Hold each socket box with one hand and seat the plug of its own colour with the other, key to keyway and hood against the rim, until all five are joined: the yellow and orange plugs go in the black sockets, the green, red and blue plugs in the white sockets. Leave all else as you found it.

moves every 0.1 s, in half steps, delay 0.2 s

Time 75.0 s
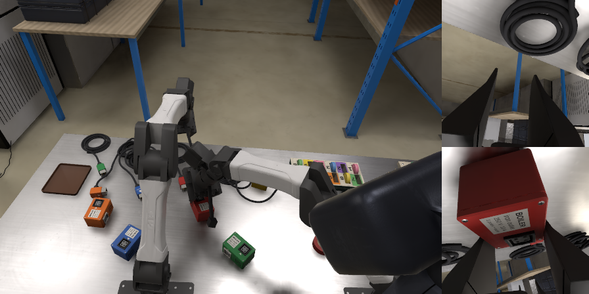C543 R487695399465584542408478466055 L469681456489585551403504474041

R467390547498502556500 L444392477507500475500
R467376555499500565500 L446394465507500475500
R470368558502498570500 L449396455507500477500
R476366558506496571500 L448398449510498480500
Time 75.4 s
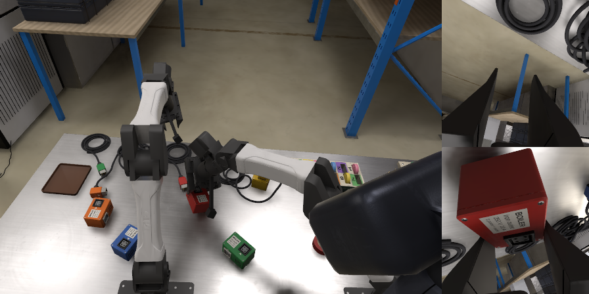C543 R483687405448576538415457469055 L459665454503585553405519474041

R485368556509492567500 L451424441510492488500
R495370553510488566500 L458462437507484498500
R505370552512486564500 L491520447502484507500
R514370550517484561500 L522564461499486516500
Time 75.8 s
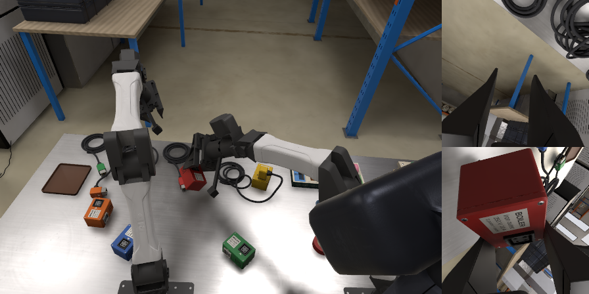C543 R480670416421549537439428466055 L449651444509583556409530471041

R519370549524482559500 L542586465498490520500
R522374546528478559500 L553584464498494520500
R528392546532476553500 L556578458501494519500
R534424546532476545500 L557570455503496518500
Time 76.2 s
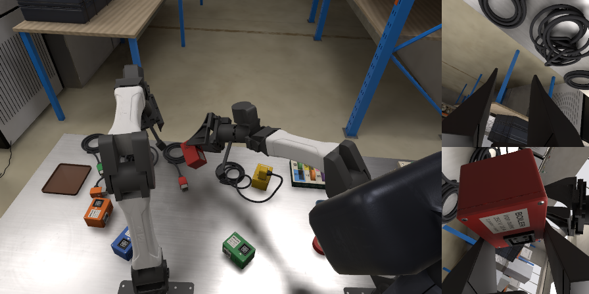C543 R482652426406515531472416454055 L453665437497584555409520463041

R541452544536474540500 L558568446503498518500
R549474540538474534500 L556564446504498516500
R551490532538476526500 L552558447506500514500
R552498522538480520500 L542548452507500512500
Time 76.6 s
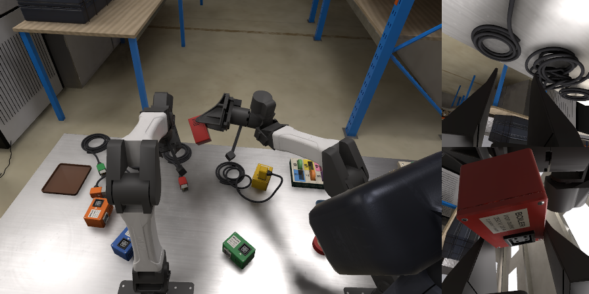C543 R489640434403482515504424435055 L464681427486583554408509462041

R545500511533484516500 L531532459507500511500
R534500504526488512500 L521520471506500508500
R522496502517494507500 L511508484
R512492502 L504500495
